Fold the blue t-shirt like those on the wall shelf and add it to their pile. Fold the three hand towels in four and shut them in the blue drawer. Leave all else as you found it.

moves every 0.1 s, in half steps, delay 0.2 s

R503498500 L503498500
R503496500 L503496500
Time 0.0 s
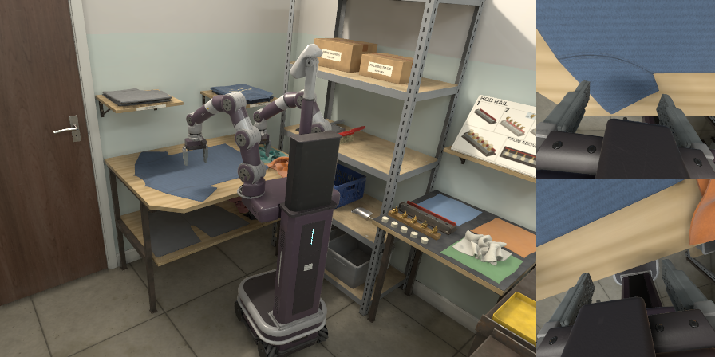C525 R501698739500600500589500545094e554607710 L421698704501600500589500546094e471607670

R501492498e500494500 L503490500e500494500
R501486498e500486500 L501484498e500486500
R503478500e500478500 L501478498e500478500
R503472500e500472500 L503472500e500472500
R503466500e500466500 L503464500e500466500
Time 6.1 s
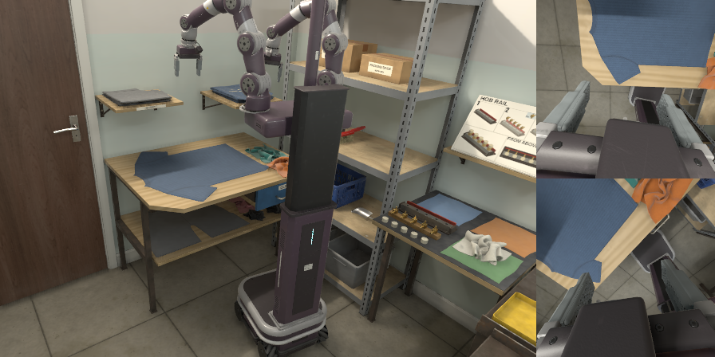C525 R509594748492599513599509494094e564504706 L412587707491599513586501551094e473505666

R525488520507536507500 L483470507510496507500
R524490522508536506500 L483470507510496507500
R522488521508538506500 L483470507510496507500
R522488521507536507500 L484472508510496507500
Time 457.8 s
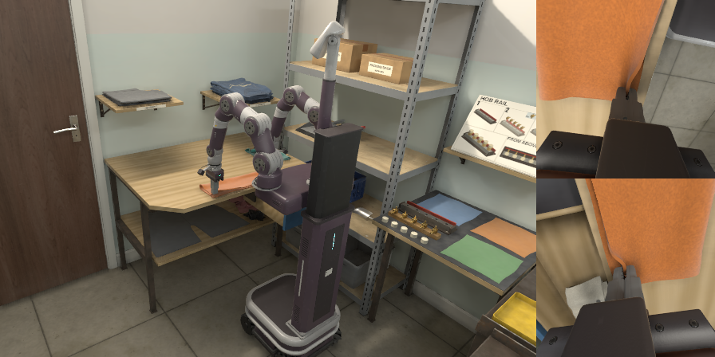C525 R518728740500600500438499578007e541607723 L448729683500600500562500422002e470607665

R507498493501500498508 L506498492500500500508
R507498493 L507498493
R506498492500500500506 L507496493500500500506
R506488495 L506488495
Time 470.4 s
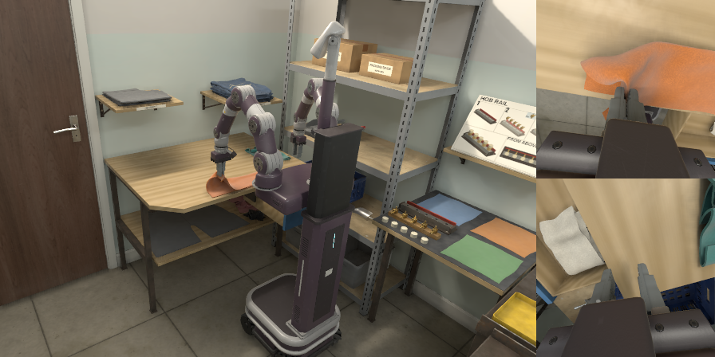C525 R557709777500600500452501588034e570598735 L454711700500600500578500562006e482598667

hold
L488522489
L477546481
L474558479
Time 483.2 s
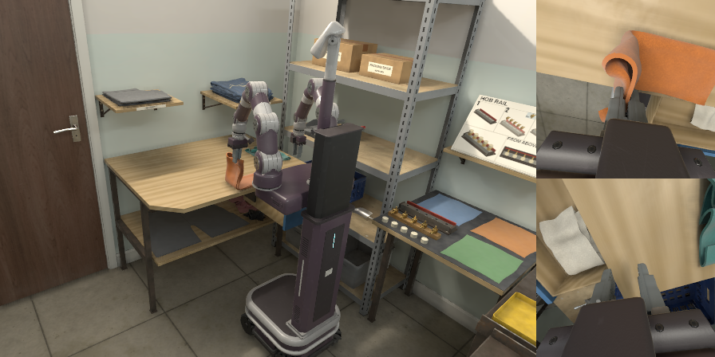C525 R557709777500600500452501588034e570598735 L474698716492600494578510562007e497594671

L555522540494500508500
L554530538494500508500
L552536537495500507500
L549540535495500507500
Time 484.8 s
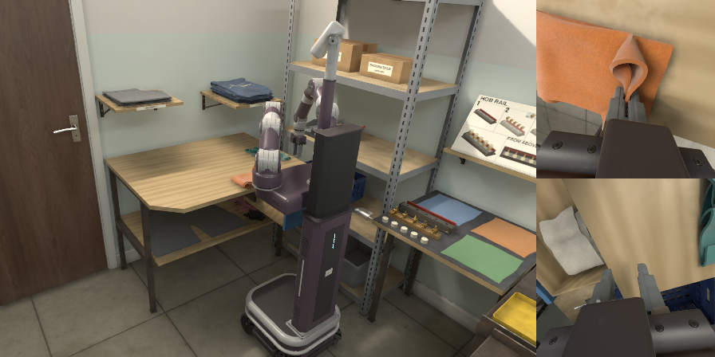C525 R557709778500600500452501588034e570598735 L505727740480597484576526559007e515622699

hold
L504496501501500498505
L507496505501500498518
L510494507504498498500
L510494507504498498513
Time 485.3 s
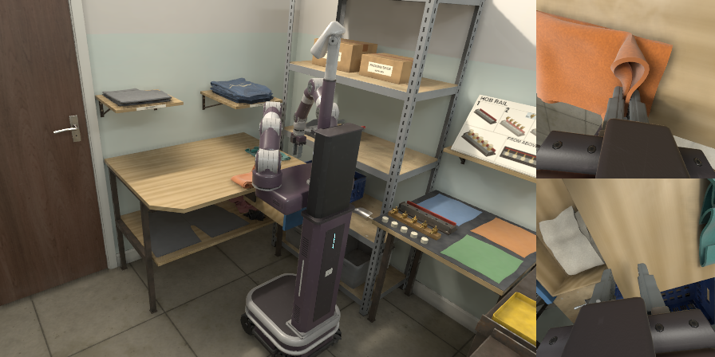C525 R557709778500600499452501588034e570598735 L505726740481597484576525559025e515622699

L509494504502500497500
L508494506502500497510
L508488506505500493500
L508480506509500491506
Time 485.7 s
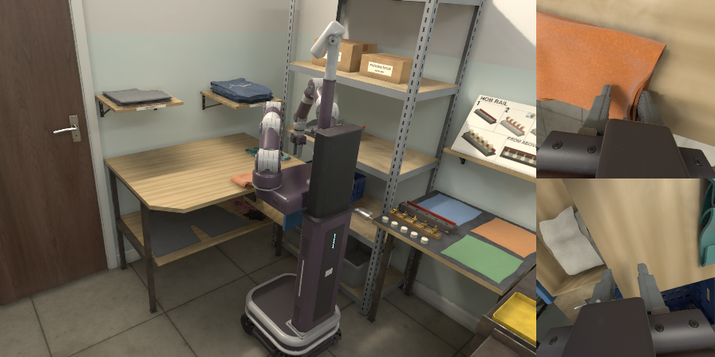C525 R557709778500600499452501588034e570598735 L507726742482597486576522560048e515622699

L508470503510500490500
L506464502509500487500
L504474501
L501490498502500497500
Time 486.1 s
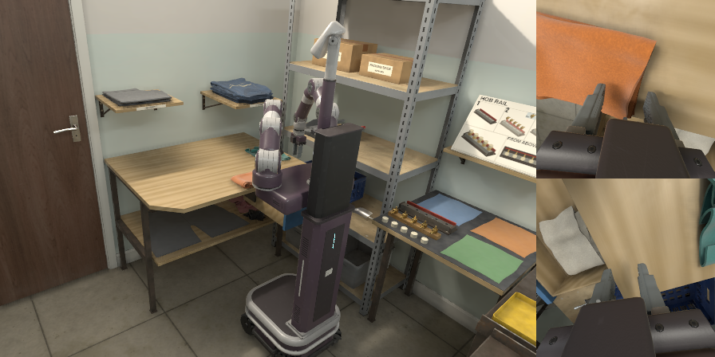C525 R557709778500600499452501588034e570598735 L509721744489599492578514562054e514616696

hold
hold
L482516487505500493500
L466532478509500487500
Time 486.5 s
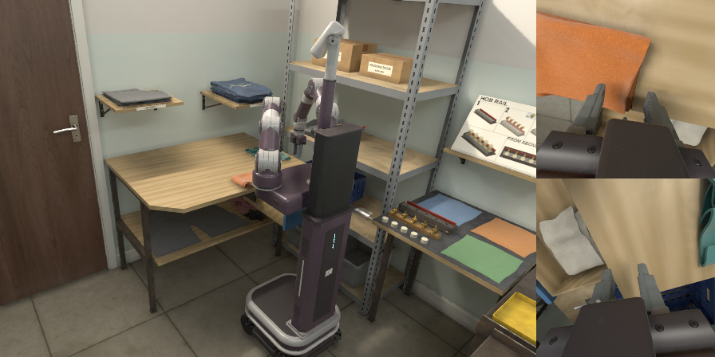C525 R557709778500600499452501588034e570598735 L509719744491599494578511562054e514615695

L465538477509500487500
L476534483507500490500
L488532489
L495530494503500500493
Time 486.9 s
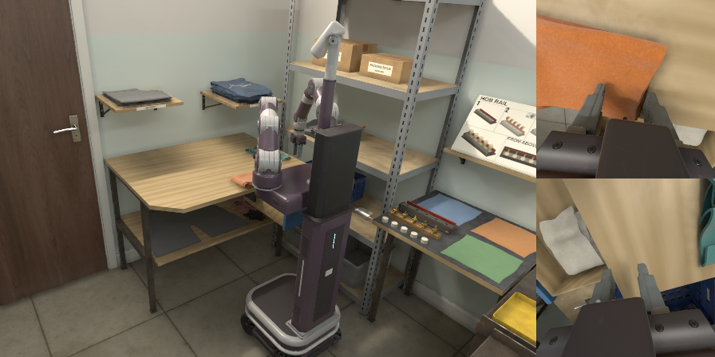C525 R557709777500600500452501588034e570598735 L504726741499600499578502562054e507616695

L498518496
L500510497500500500497
L500508497500500500490
hold
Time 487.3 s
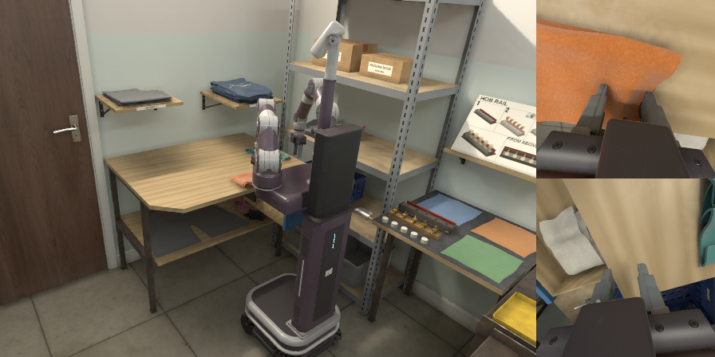C525 R557709777500600500452500588034e570598735 L503730740500600500578500562045e507618696

L500506497500500500490
L500506497498500499490
L501506496498500499490
L501506496500498500490
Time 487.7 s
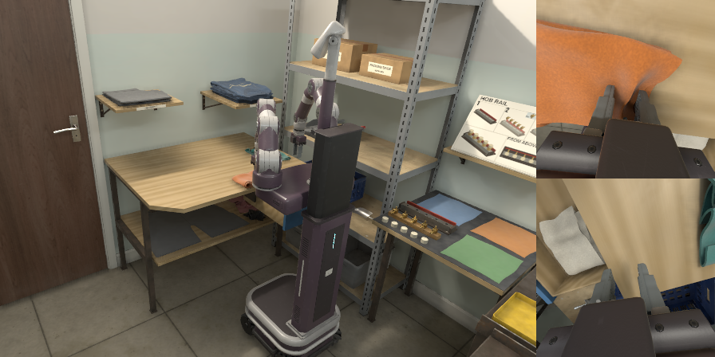C525 R557709777500600500452501588034e570598735 L503730740500600500578500562031e507618696

L499508494500498500490
L499508494500500500490
L499508494500500500491
hold
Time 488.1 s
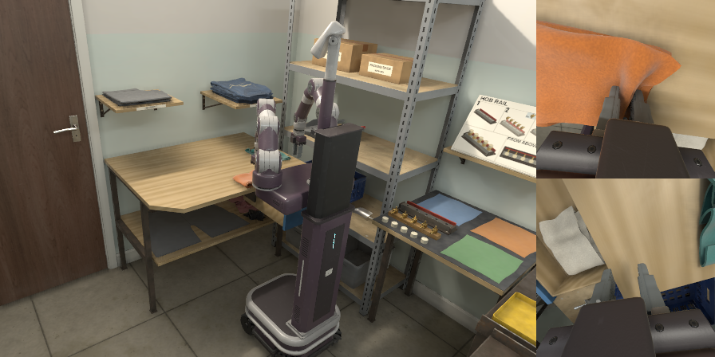C525 R557709777500600500452501588034e570598735 L502730740500600500578500562018e507618696

L501508496498500499492
L501508496498500499492
L499508494500500500492
L499506494
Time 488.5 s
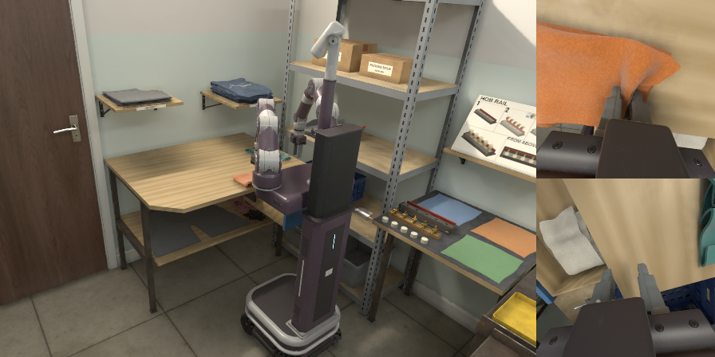C525 R557709777500600500452501588034e570598735 L503730740500600500578499562015e506618696

hold
L502506494497500500500
L502504494
hold
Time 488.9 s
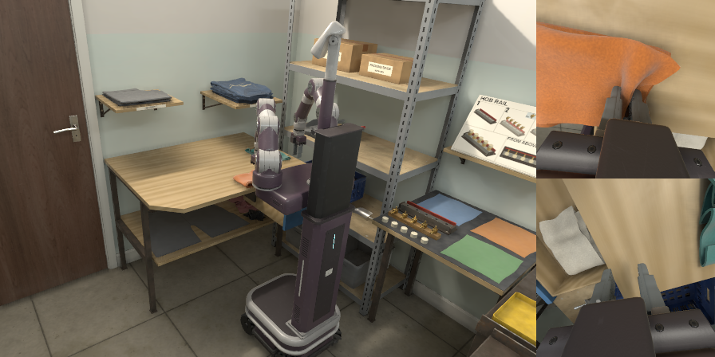C525 R557709778500600500452501588034e570598735 L502730740500600501578499562014e507618695

hold
hold
L499496494
L497484493
L499470492
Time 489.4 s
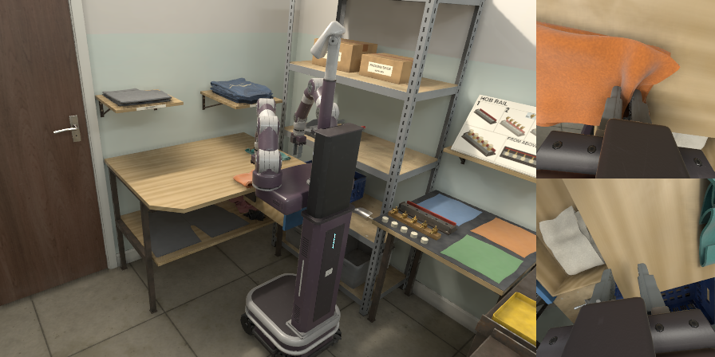C525 R557709777500600500452501588034e570598735 L503729740500600501578500562014e507617695

L499460494
L500462497
R500498497 L500472497
hold
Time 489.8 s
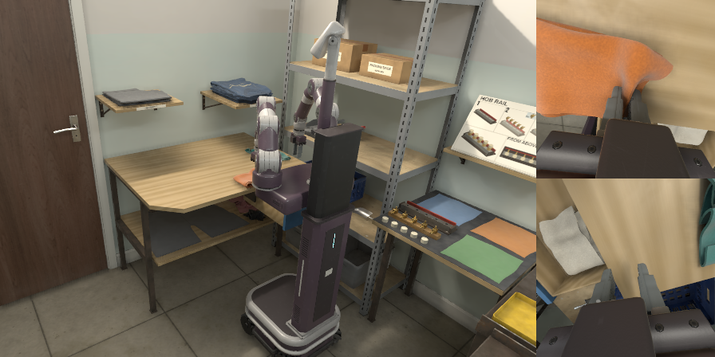C525 R557709778500600499452501588034e570598735 L502723739500600500578500562013e507613692

L500494497
hold
hold
hold
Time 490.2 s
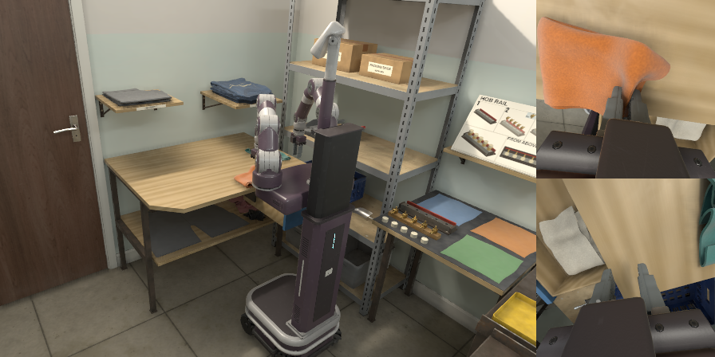C525 R557709778500600499452501588034e570598735 L502721739500600500578500562013e507612692

hold
L500490497
L498480496
L495470494
L495464494
L496468495
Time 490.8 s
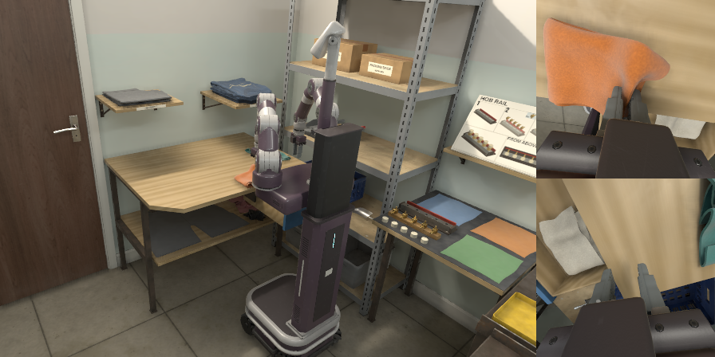C525 R557709778500600499452501588034e570598735 L502717739500600500578500562013e507609690

L496478495
L498488496
hold
hold
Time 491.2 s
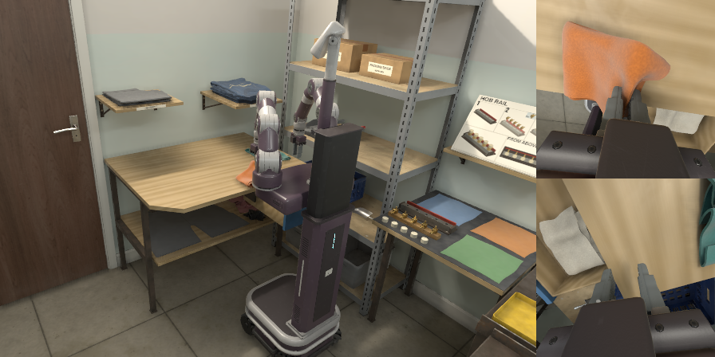C525 R557709778500600499452501588034e570598735 L501712738500600500578500562013e506607688

hold
hold
hold
L498498496
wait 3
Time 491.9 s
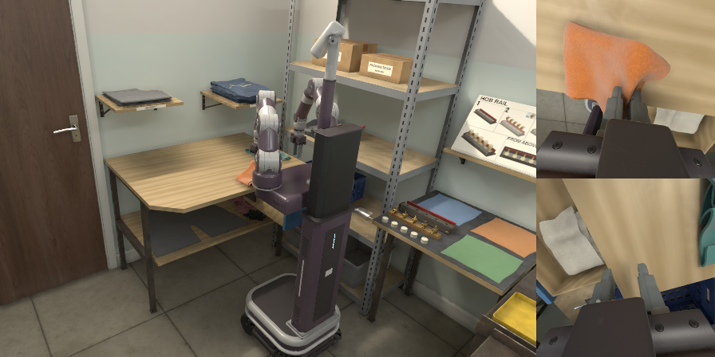C525 R557709778500600499452501588034e570598735 L501712738500600500578500562013e506607688

L498486496503502500500
L496472495503504500500
L496458492502508501500
L496450492502512501500
L497452493502518501500
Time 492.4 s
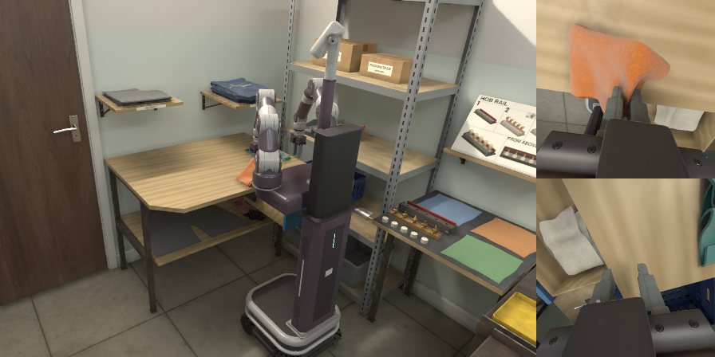C525 R557709778500600499452501588034e570598735 L500708738500600501580499560012e506603685

L502458494502522501500
L505464496500526503500
L508466496500530503500
L508470496500532503500
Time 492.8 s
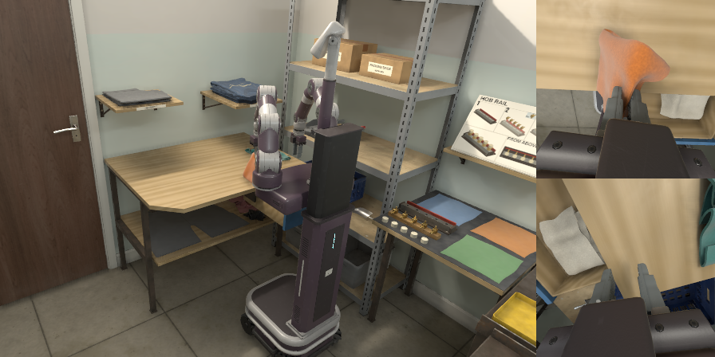C525 R557709778500600499452501588034e570598735 L501699737499600503588500547012e507599680

L508474496500530503500
L507478497500526500500
L507484497500518500500
L502490497500510500500
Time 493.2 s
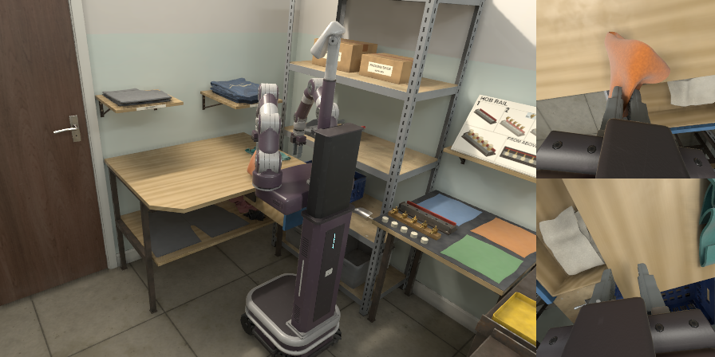C525 R557709777500600499452501588034e570598735 L502693737498600503596501528012e508596678

L500496497
hold
hold
hold
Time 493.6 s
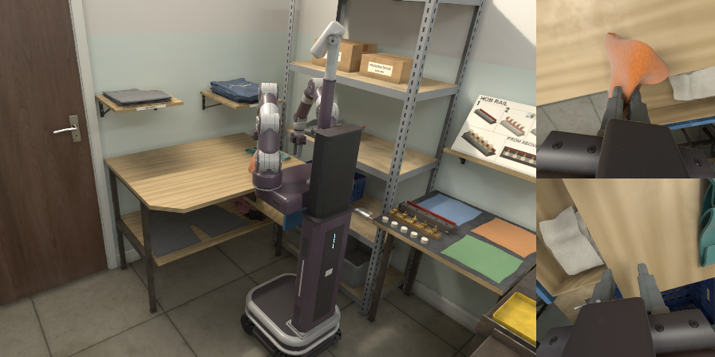C525 R557709778500600499452501588034e570598735 L503692737498600503597501524012e508596677

hold
hold
hold
L500498497500502500500 B492500500
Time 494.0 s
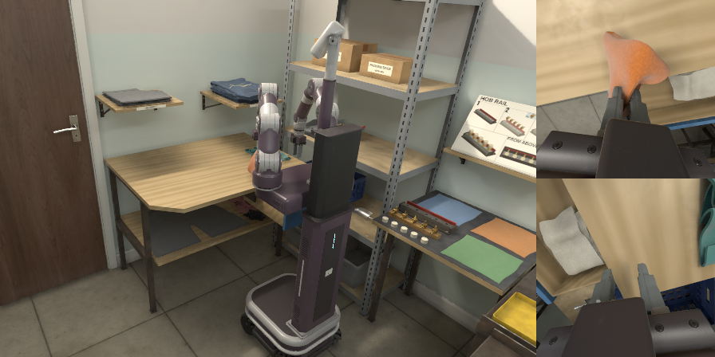C525 R557709778500600499452501588034e570598735 L503692737498600503597501524012e508596677

B477500500
L505496493502502501500 B462500500
B452500500
B452500500
